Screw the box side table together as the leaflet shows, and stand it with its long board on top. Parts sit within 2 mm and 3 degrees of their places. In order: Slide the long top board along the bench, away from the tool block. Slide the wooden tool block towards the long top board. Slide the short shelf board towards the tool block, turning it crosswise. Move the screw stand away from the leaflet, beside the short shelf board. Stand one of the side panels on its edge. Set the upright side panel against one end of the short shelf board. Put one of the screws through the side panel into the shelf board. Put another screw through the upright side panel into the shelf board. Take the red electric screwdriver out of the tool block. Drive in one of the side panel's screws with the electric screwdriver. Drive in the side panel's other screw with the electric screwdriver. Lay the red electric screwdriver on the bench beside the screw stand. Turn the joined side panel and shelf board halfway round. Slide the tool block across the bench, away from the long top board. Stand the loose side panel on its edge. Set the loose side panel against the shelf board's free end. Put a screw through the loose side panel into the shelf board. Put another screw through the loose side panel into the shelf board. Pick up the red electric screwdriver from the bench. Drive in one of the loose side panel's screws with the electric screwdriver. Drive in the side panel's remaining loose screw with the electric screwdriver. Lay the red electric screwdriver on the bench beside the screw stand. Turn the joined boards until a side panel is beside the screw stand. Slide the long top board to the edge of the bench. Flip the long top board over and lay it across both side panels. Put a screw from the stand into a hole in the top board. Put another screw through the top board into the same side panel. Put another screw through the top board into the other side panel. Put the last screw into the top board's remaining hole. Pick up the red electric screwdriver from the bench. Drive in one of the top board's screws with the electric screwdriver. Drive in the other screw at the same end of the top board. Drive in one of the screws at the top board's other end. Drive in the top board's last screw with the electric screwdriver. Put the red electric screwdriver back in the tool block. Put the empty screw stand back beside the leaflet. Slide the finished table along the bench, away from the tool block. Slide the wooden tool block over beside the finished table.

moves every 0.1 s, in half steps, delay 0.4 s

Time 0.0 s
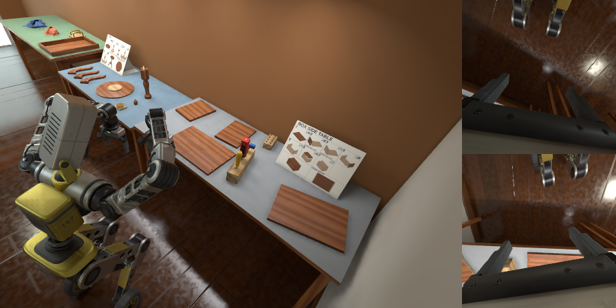C540 R437688458500600500410500543110e456642389 L373708490500600500410500543110e305664510

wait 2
R506500498502502500500
R512498497504504500500
R522496496506506498500e501504482
R531496494508508499500e500504476
R539496493510510499500e501508468
R545498488510512499500e503512462
R551498486512514499500e506516456
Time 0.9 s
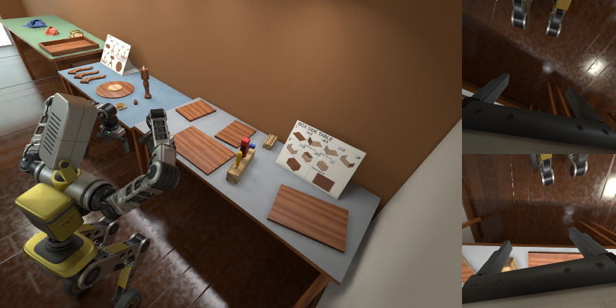C540 R440688458500600502411499545110e456643387 L373708490500600500410500543110e305664510

R558500483516514499500e508522452
R562504479516514499500e508528448
R564506477518516499500e508534448
R564510477518516501500e508540448
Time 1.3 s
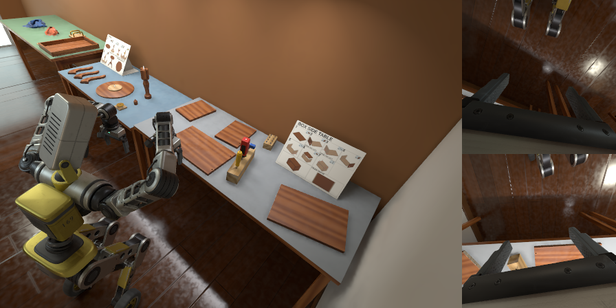C540 R449687455501599510415495553110e457645379 L373708490500600500410500543110e305664510

R564518477518514501500e510546451
R564524479518512503500e512550453
R560532483520510504500e514556457
R553538490520508504500e517562465
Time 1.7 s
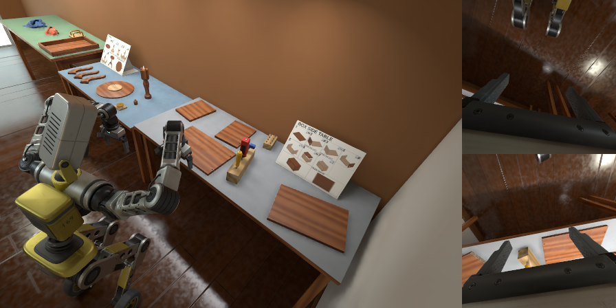C540 R463688450502597523422487561110e459653368 L373708490500600500410500543110e304664510

R544544498518504503500e518566473
R536548505516502503500e519568484
R527550516516498503500e521568492
R518552528516494503500e524570502
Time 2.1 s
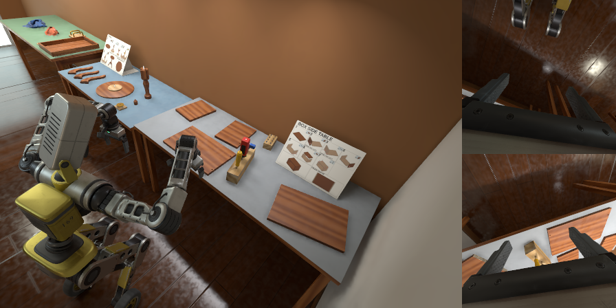C540 R475695447502593537427476564110e462665358 L373708490500600500410500543110e304664510

R509552539514490501500e525564512
R498548548514486499500e524558522
R487544555512484497500e526554530
R479538562512482495500e527546538
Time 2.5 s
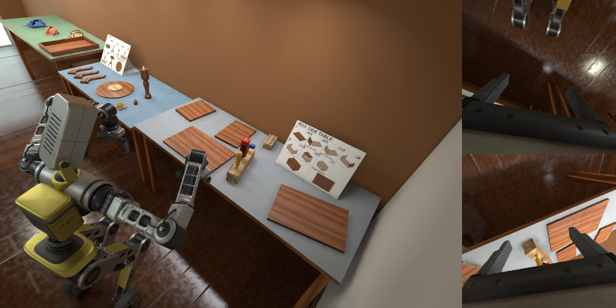C540 R481704449499588547427467560110e466676356 L373708490500600500410500543110e304664510

R470532568511480493500e523536544
R464526567509478489500e522530550
R460520567509476487500e520520552 Le498500500
R458512567509476485500e518512552
